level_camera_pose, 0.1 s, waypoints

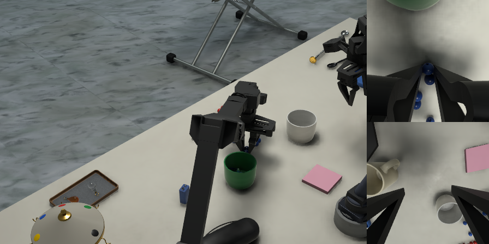R 421 876 1223, 2 100 -4, -76 -1 -64, 66. L 130 1034 1204, 2 100 -2, -91 2 41, 15. Camera 1047, -3 61 79, 100 5 0
R605719556502600496424499436066 L532758551502600498409502541015

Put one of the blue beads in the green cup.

R605719556502600496424499435066 L532757550501600498409502541005
